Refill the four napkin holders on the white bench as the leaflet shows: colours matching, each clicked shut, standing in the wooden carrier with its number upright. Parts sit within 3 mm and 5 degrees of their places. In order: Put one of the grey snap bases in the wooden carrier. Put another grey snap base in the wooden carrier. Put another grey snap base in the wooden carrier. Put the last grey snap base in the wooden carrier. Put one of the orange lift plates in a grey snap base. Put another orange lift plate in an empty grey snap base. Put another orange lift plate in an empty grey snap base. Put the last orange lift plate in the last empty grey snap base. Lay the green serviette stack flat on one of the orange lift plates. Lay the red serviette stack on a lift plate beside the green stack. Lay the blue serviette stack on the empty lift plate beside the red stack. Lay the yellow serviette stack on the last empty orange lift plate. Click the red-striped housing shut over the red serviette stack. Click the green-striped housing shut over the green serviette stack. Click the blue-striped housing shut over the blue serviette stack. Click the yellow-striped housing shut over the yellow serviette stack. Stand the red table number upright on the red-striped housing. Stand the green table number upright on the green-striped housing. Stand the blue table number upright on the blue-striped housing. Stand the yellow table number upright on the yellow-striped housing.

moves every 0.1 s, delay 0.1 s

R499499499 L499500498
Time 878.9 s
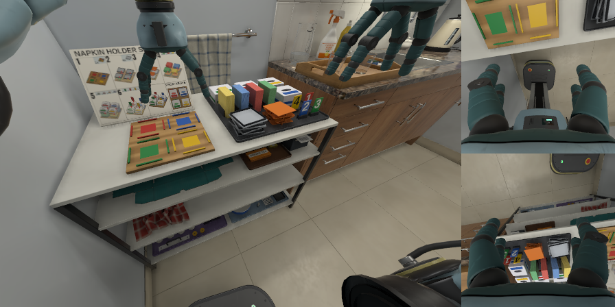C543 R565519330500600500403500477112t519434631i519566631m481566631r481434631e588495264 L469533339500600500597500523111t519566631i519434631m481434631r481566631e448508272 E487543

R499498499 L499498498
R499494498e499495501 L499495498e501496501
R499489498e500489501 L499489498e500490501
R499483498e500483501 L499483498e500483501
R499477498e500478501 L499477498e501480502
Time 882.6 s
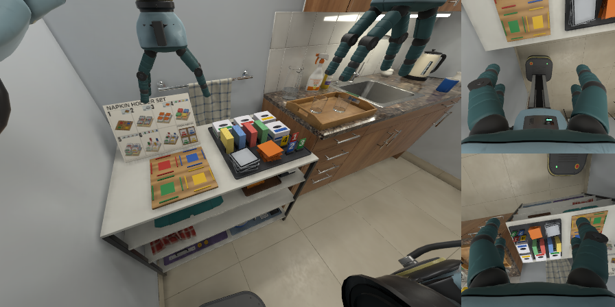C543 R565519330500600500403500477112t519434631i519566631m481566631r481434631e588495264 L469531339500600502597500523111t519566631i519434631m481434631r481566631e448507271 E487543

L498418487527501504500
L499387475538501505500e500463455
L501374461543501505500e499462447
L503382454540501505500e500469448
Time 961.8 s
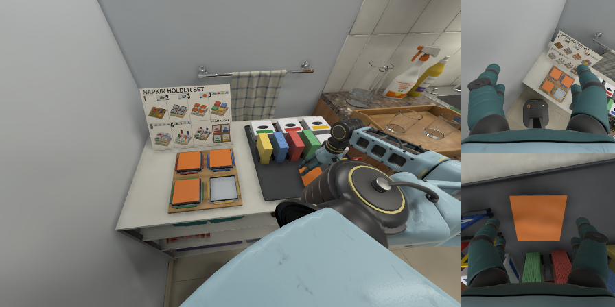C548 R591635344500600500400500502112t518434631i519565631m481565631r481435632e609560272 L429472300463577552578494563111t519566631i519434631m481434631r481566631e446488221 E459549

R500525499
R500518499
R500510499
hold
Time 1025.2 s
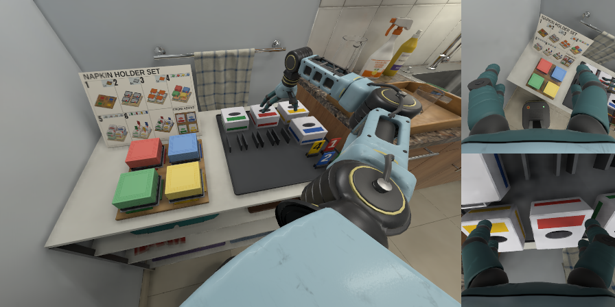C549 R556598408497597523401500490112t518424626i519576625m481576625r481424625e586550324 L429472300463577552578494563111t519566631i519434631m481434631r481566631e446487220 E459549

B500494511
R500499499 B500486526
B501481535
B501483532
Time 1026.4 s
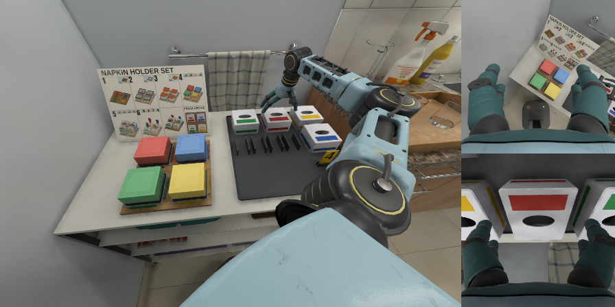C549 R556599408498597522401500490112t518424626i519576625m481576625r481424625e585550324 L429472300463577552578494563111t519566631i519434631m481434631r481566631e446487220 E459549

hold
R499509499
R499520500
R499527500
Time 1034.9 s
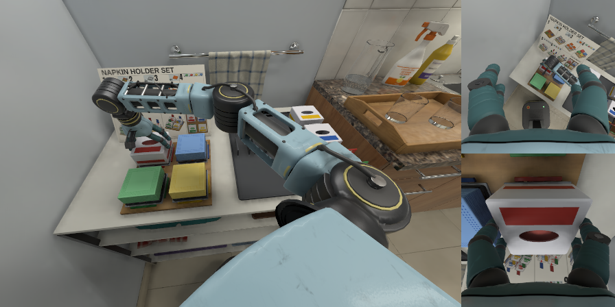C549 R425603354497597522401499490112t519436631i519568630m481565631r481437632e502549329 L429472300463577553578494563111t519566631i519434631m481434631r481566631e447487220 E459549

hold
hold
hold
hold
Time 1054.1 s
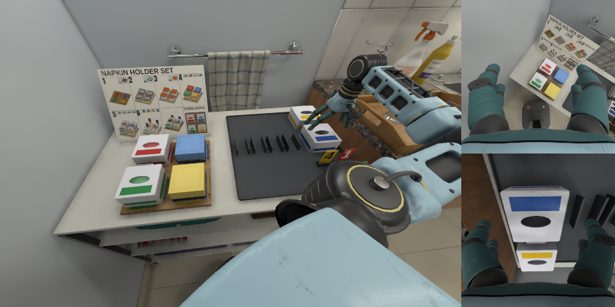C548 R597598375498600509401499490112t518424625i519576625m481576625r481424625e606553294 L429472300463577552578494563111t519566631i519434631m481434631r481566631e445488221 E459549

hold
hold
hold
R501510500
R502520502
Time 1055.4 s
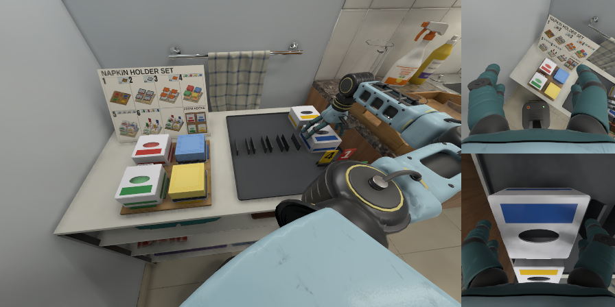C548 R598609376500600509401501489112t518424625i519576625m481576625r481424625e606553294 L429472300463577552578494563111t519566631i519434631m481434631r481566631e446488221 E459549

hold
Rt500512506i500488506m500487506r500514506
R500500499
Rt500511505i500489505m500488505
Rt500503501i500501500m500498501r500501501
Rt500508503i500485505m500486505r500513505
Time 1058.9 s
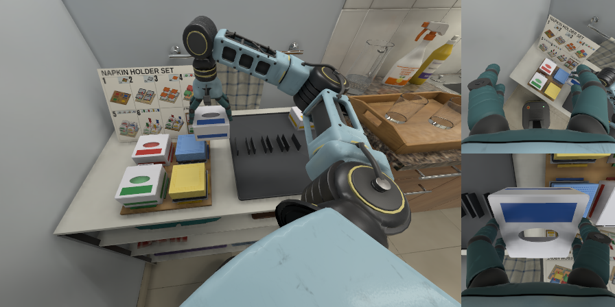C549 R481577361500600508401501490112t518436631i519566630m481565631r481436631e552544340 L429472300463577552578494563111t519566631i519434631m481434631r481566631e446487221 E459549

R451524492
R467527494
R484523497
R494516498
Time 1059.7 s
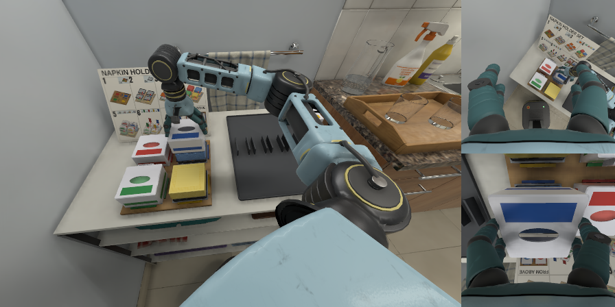C549 R461589358499600509401500490112t518436631i519566630m481565631r481436631e536547341 L429472300463577552578494563111t519566631i519434631m481434631r481566631e446487220 E459549

hold
hold
R501500499
R501502498
R501504498
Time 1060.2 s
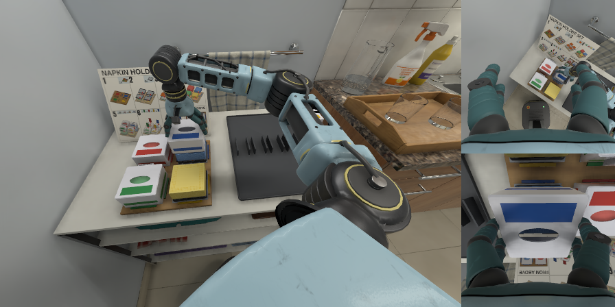C549 R461589358499600509401500490112t518436631i519566630m481565631r481436631e536547341 L429472300463577552578494563111t519566631i519434631m481434631r481566631e446487220 E459549

R500505498500499500500
R500506498
R500506498
R500506498t500528505i500454504r500543504
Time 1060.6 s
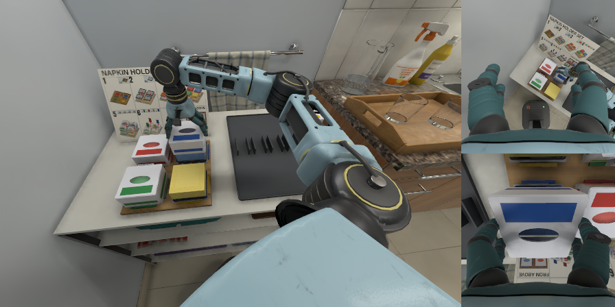C549 R461591358499600509401500489112t518436631i519566630m481565631r481436631e536548341 L429472300463577552578494563111t519566631i519434631m481434631r481566631e446487220 E459549

R500506499
R500506499
R500506499
R500506499
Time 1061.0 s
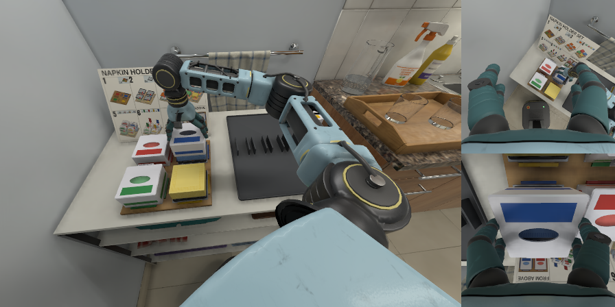C549 R461594358499600509401500489112t518436631i519566630m481565631r481436631e537549341 L429472300463577552578494563111t519566631i519434631m481434631r481566631e447487220 E459549

R500506499
R500506499
R500506499
R500506499
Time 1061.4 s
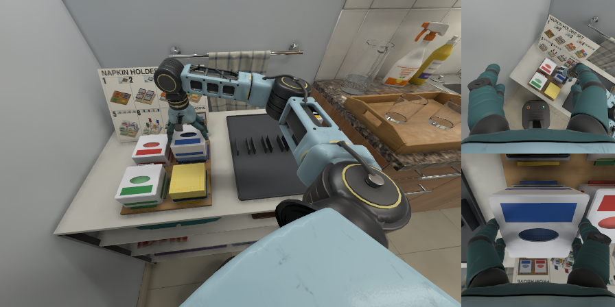C549 R461596358499600509401500489112t518436631i519566630m481565631r481436631e537550341 L429472300463577552578494563111t519566631i519434631m481434631r481566631e446487220 E459549

R500506499
R500506498
R500506498
R501506499
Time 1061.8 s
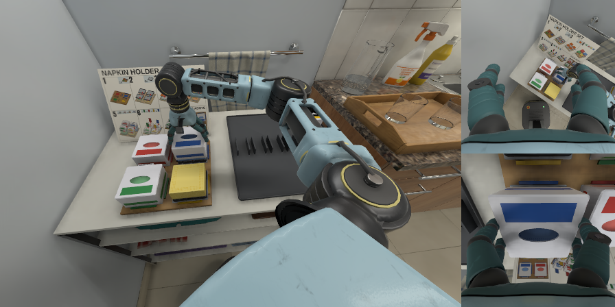C549 R461599358499600509401500489112t518436631i519566630m481565631r481436631e537551341 L429472300463577552578494563111t519566631i519434631m481434631r481566631e447487220 E459549

R501506499
R500506499500501500500
R500506499
R500506499
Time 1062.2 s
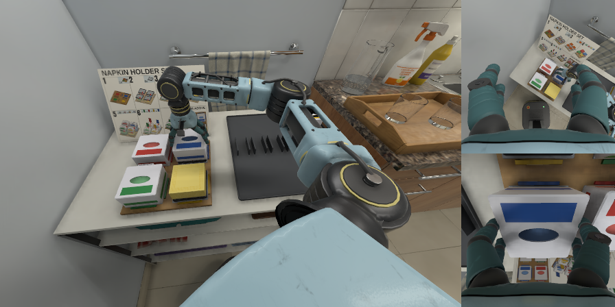C549 R461601358499600509401500490112t518436631i519566630m481565631r481436631e537553341 L429472300463577552578494563111t519566631i519434631m481434631r481566631e446487220 E459549

R500506499
R500506498
R500504498
hold
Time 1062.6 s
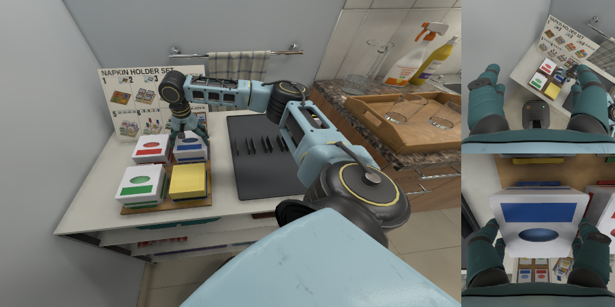C549 R461604358499600509401500490112t518436631i519566630m481565631r481436631e537554341 L429472300463577552578494563111t519566631i519434631m481434631r481566631e446487220 E459549

R500500499r500542504
hold
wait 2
R500501499
R500503499
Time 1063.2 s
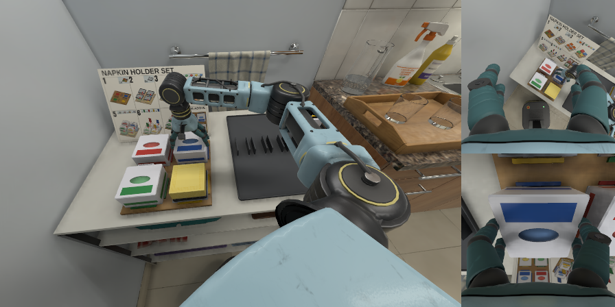C549 R461604358499600508401500490112t518436631i519566630m481565631r481436631e537554341 L429472300463577552578494563111t519566631i519434631m481434631r481566631e446487220 E459549

R500505499
R500506499
R500508499
R500510499
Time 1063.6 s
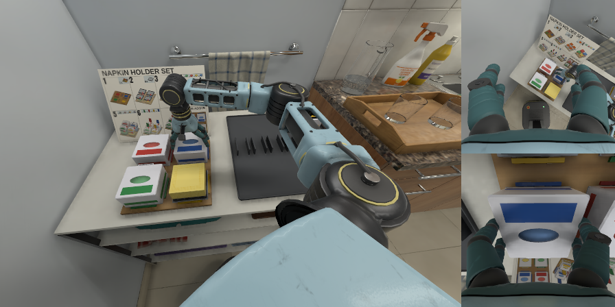C548 R461605359499600509401500490112t518436631i519566630m481565631r481436631e537554342 L429472300463577553578494563111t519566631i519434631m481434631r481566631e446487221 E459549

R500513499
R500515499t500527505r500545503
hold
R499500501500500500500
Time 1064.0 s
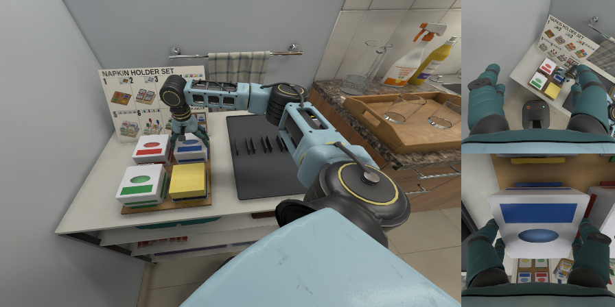C548 R461606359499600509400500490112t518435630i519566630m481565631r481435631e536555342 L429472300463577553578494563111t519566631i519434631m481434631r481566631e446488222 E459549

R500500500
hold
hold
hold
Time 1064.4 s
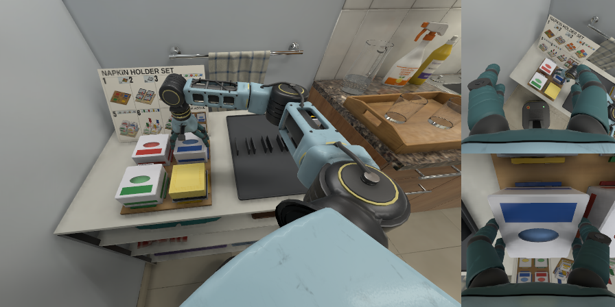C548 R461605359499600509400500490112t518436630i519566630m481565631r481436631e537554342 L429472300463577552578494563111t519566631i519434631m481434631r481566631e446488221 E459549

hold
Rt500526505i500457505m500457504r500542504
Rt500512503i500479505m500480505r500520504
R500501499t500499500i500501500m500501500r500499500
R500500499t500498500i500502500m500502500r500498500
R501497499t500496500i500504499m500504499r500496499
R503487500t500492496i500507496m500507496r500493496
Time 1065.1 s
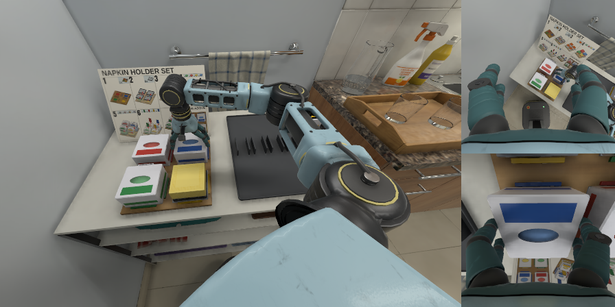C548 R461605358499600509400500490112t518432630i519569629m481568630r481432630e537554341 L429472300463577552578494563111t519566631i519434631m481434631r481566631e446487221 E459549

R508476502t500491495i500508495m500508495r500491495
R524470508501500500500i500506496
R540469515t500497498i500502498r500496498
R553474520502500500500m500501499r500499499
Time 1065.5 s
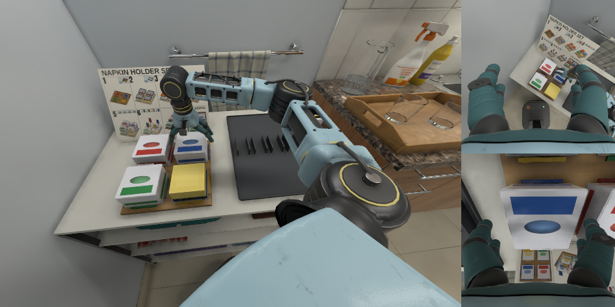C548 R466598360499600510400500490112t518424625i519576625m481576626r481425626e544551341 L429472300463577552578494563111t519566631i519434631m481434631r481566631e447487220 E459549

R559479523502500500500t500501500
R562484524
R562486524502500499500e547495488
R563488524e546495485
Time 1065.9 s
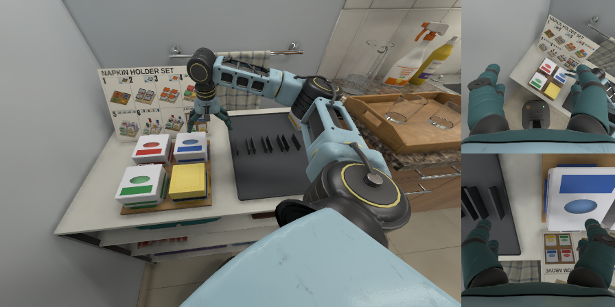C549 R486591369498599512401499490112t518424625i519576625m481576625r481424625e561550338 L429472300463577552578494563111t519566631i519434631m481434631r481566631e446487220 E459549

R563490524502500499500
R564492525
R563493525502500500500
R563494525
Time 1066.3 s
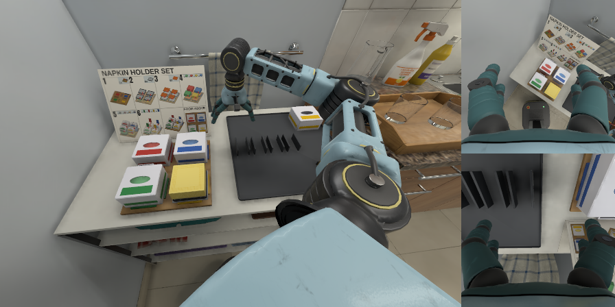C548 R505588376498599514401499490112t518424625i519576625m481576625r481424625e572549334 L429472300463577552578494563111t519566631i519434631m481434631r481566631e446487220 E459549

R563494524502500499500
R563495524502500499500
R563496524502501499500
R563498524502501499500
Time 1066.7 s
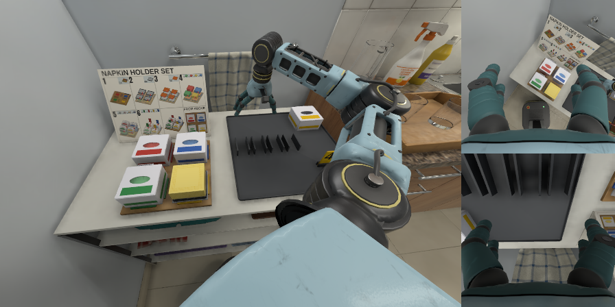C548 R530586386497599515401499489112t518424625i519576625m481576625r481424625e585549325 L429472300463577552578494563111t519566631i519434631m481434631r481566631e446487220 E459549

R564498525502501499500
R564499525503500499500
R563500524
R563502524503500500500
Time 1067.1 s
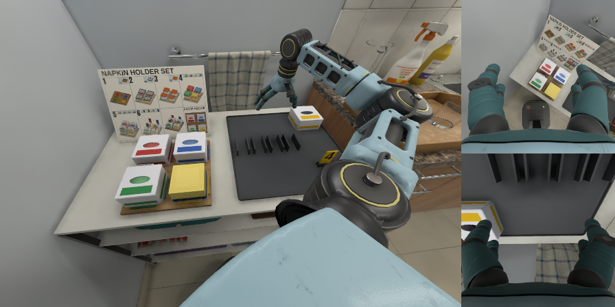C549 R552586396498598517401500490112t518424625i519576625m481576625r481424625e590549320 L429472300463577552578494563111t519566631i519434631m481434631r481566631e446487220 E459549

R563503524
R562505525503500500500
R562508524
R561513524503501499500
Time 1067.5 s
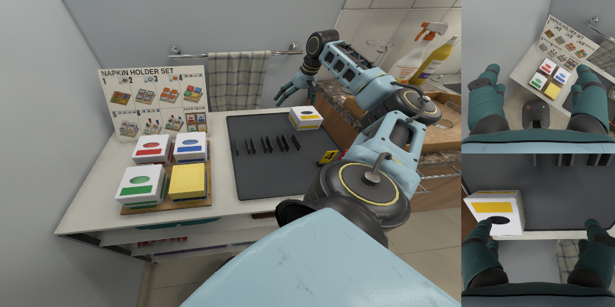C548 R574587404496598519401499489112t518424625i519576625m481576625r481424625e590549321 L429472300463577552578494563111t519566631i519434631m481434631r481566631e445487220 E459549

R557518522503501499500
R543524517
R527527510
R513522504502500498500
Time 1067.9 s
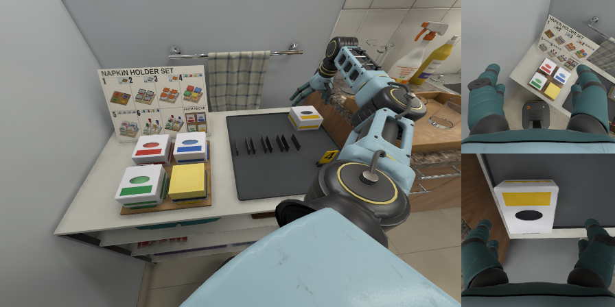C549 R591593411496598521401498489112t518424625i519576625m481576625r481424625e586550324 L429472300463577552578494563111t519566631i519434631m481434631r481566631e445487220 E459549

R504514501
hold
hold
hold
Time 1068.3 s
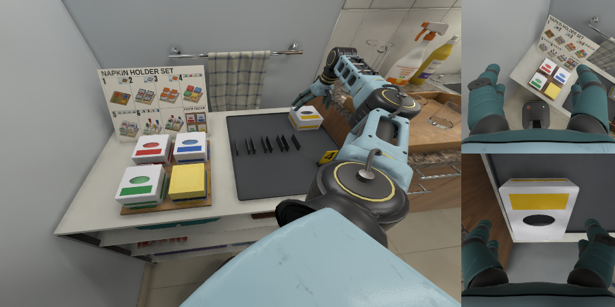C549 R595599413498597522401500489112t518424625i519576625m481576625r481424625e586551324 L429472300463577552578494563111t519566631i519434631m481434631r481566631e445487220 E459549

hold
hold
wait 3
R499509498
R498519498
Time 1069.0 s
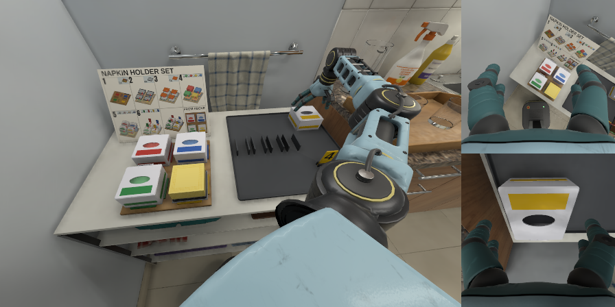C549 R594600413498597522401500489112t518424625i519576625m481576625r481424625e586551324 L429472300463577552578494563111t519566631i519434631m481434631r481566631e445487220 E459549

R499525498
R499523498
R500516498
R500509498
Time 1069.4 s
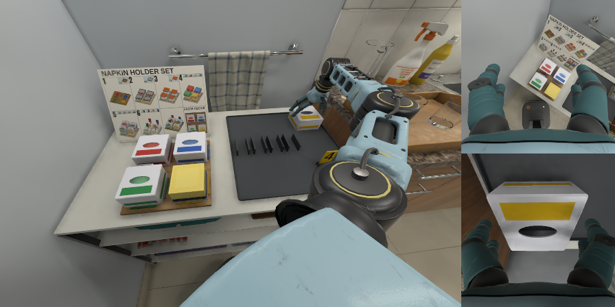C549 R594608413498597522401500489112t518424625i519576625m481576625r481424625e586552324 L429472300463577552578494563111t519566631i519434631m481434631r481566631e445487220 E459549

hold
hold
hold
R499500499t500505503i500495503m500495503r500506503
Rt500511506i500489506m500489506r500512506
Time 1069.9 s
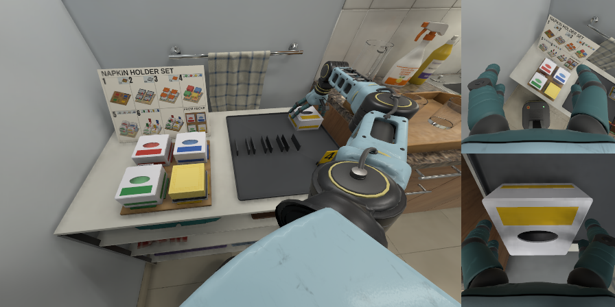C549 R594610413498597522401500489112t518425626i519575625m481575625r481425626e586552324 L429472300463577552578494563111t519566631i519434631m481434631r481566631e445487220 E459549

Rm500489506
R500499498t500506503i500490504m500490504r500510504
Rt500502501i500495502m500496501r500503501
Rt500504501i500493502m500495501r500505501
Rt500505502i500492503m500494502r500506502
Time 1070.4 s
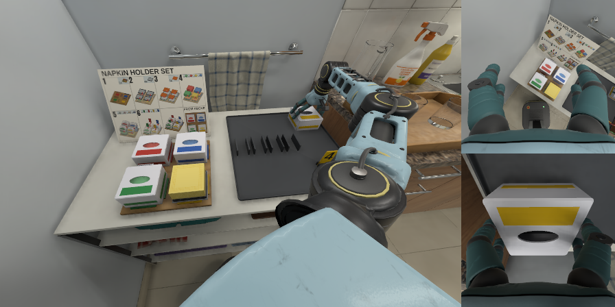C549 R594610413498597522401500489112t518432629i519568629m481566630r481434630e586552324 L429472300463577552578494563111t519566631i519434631m481434631r481566631e446487220 E459549

R500498498t500506502i500491503m500493503r500508503
R499490498t500507502i500489503m500491503r500509503
R496480497t500508502i500488504m500489503r500511503
R484469493t500508503i500487505m500488504r500512504
R469463487t500509503i500485505m500486504r500514504
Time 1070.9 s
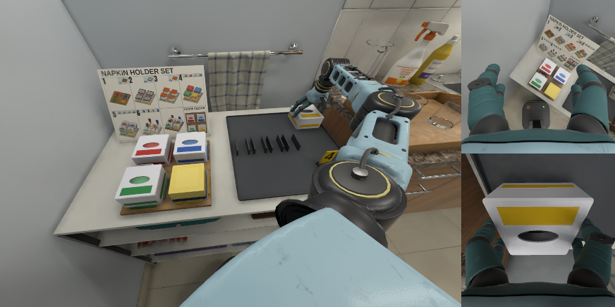C549 R592604412498597522401500489112t518433629i519568629m481566630r481434630e587551323 L429472300463577552578494563111t519566631i519434631m481434631r481566631e445487220 E459549

R456464482t500510503i500483505m500485504r500515504
R448468478t500511503i500482505m500484504r500517504
R443473475500500501500t500512504i500480506m500482505r500518505
R441478473t500512504i500479505m500480505r500520505
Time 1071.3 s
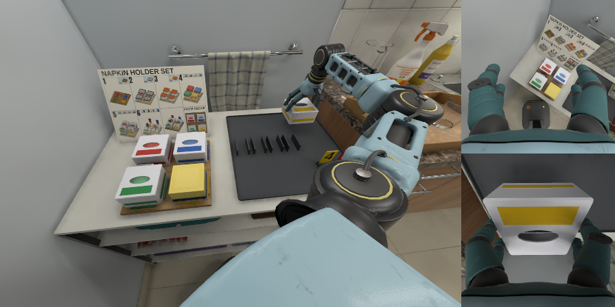C548 R578594407498597523401501490112t518434630i519567630m481565630r481435630e591549319 L429472300463577552578494563111t519566631i519434631m481434631r481566631e445487220 E459549

R441481472t500513504i500477506m500479505r500521505
R441483470t500515504i500476506m500477505r500523505
R441484469i500475506m500476505r500524505
R441486467t500517505i500473506m500474505r500526505
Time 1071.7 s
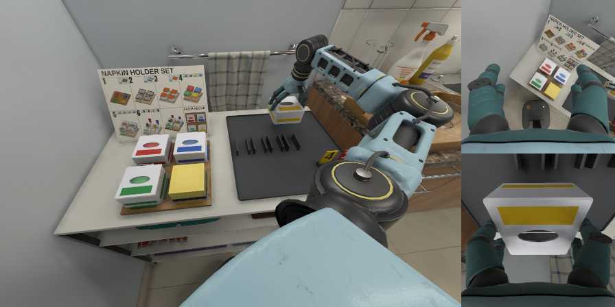C549 R555587396498597523401501490112t518434630i519567630m481565631r481435631e593548317 L429472300463577552578494563111t519566631i519434631m481434631r481566631e446487220 E459549

R441487466t500517505i500471506m500472505r500528505
R442488465t500518505i500470506m500471505r500529505
R443489463t500520505i500468506m500469505r500531505
R444490462t500521505i500467506m500467505r500532505
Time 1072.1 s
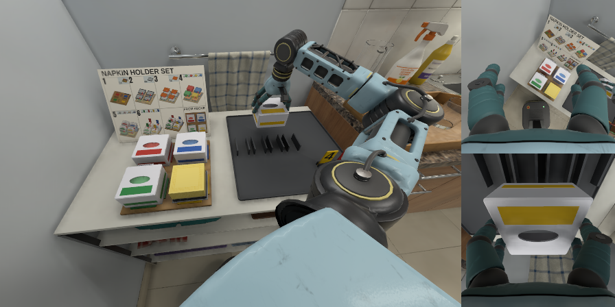C549 R535583385498597523401500490112t518434630i519567630m481565631r481435631e590549321 L429472300463577552578494563111t519566631i519434631m481434631r481566631e446487220 E459549

R444491460t500522505i500465506m500466505r500534505
R444492459i500463506m500464505r500535505
R445493458t500523505i500462505m500462504r500537504e474502520
R447494457t500524505i500460505m500461504r500538504e471500521 Le500501502
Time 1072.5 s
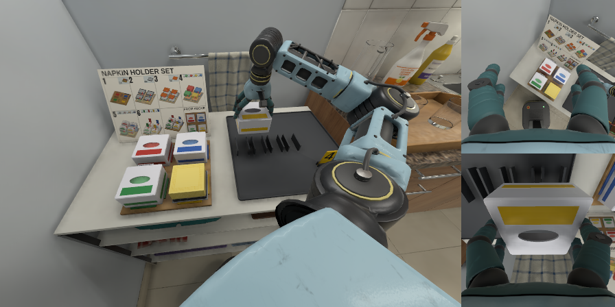C549 R516581372498597523401500490112t518434630i519567630m481565631r481436631e583550327 L429472300463577552578494563111t519566631i519434631m481434631r481566631e446487220 E459549

R448494456t500525505i500459505m500459504r500540504
R449495454t500527505i500458505m500458504r500541504
R449496453i500457505m500457504r500542504
R450497452
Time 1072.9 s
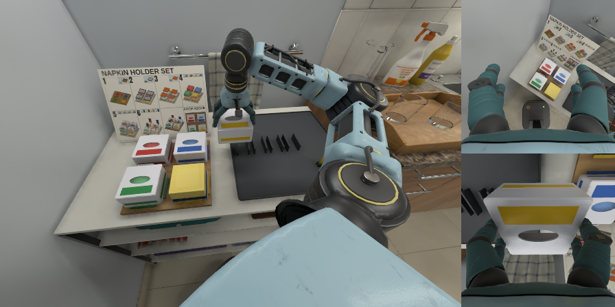C549 R498579357498597523400500490112t518435630i519567630m481565631r481436631e571550334 L429472300463577552578494563111t519566631i519434631m481434631r481566631e446487220 E459549

R451499450e453497517
R453500449e453490514
R454502448e453484511
R455504448e451479507
